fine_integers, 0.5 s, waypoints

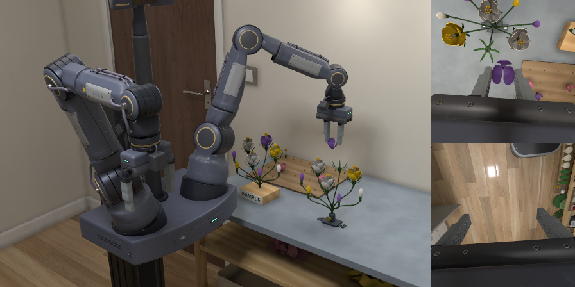R 359 -337 415, 0 0 -100, 0 100 0, 110. L 331 506 285, 0 0 -100, -100 -1 0, 36. Base. Camera 1239 -1063 973, -63 68 -36, 74 67 -4
35867,-33736,41546,-22,-31403,-20,11000,33109,50650,28492,22284,-22118,50,3583,0,0,0

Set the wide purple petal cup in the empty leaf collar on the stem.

35859,-33672,41565,-23,-31407,-29,11000,36999,49547,25962,22352,-22153,81,3400,12,-15,1
